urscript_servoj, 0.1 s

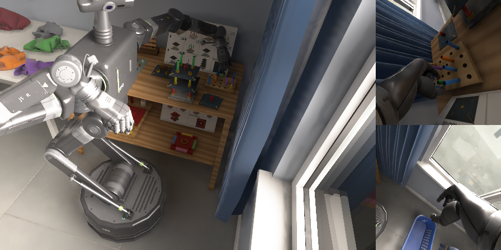R joints 77 119 -22 140 121 -82 30, 207 -335 1161, 1 0 -100, 100 8 0, 23, tips 15 20 125, 15 73 125, 7 44 74, -10 40 66, -22 39 59. L joints 73 74 -95 45 148 -70 -129, 437 611 831, 33 9 -94, -25 97 0, 13, tips 15 -27 125, 15 -67 126, 6 -44 74, -10 -40 66, -22 -40 59. Torso joints 280. Base. Camera 500 -852 1757, -12 70 -70, 97 24 8
servoj([1.3443, 2.0819, -0.3881, 2.4508, 2.1091, -1.4294, 0.5167]) # right
rq_move(193) # right
set_thumb([0.015, 0.020, 0.125]) # right
set_index([0.015, 0.073, 0.125]) # right
set_middle([0.007, 0.044, 0.074]) # right
set_ring([-0.010, 0.040, 0.066]) # right
set_little([-0.022, 0.039, 0.059]) # right
servoj([1.2791, 1.2903, -1.6513, 0.7785, 2.5744, -1.2234, -2.2562]) # left
rq_move(220) # left
set_thumb([0.015, -0.027, 0.125]) # left
set_index([0.015, -0.067, 0.126]) # left
set_middle([0.006, -0.044, 0.074]) # left
set_ring([-0.010, -0.040, 0.066]) # left
set_little([-0.022, -0.040, 0.059]) # left
set_torso([0.280])
set_base([0.000, 0.000, 0.0000])

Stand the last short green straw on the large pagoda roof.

servoj([1.3461, 2.0829, -0.3889, 2.4511, 2.1099, -1.4296, 0.5160]) # right
set_index([0.015, 0.074, 0.125]) # right
set_little([-0.021, 0.039, 0.059]) # right
servoj([1.2726, 1.2869, -1.6493, 0.7737, 2.5784, -1.2209, -2.2620]) # left
rq_move(240) # left
set_thumb([0.015, -0.032, 0.125]) # left
set_index([0.016, -0.060, 0.126]) # left
set_middle([0.006, -0.044, 0.073]) # left
set_ring([-0.010, -0.040, 0.065]) # left
set_little([-0.021, -0.040, 0.059]) # left
set_base([0.000, 0.000, -0.0001])
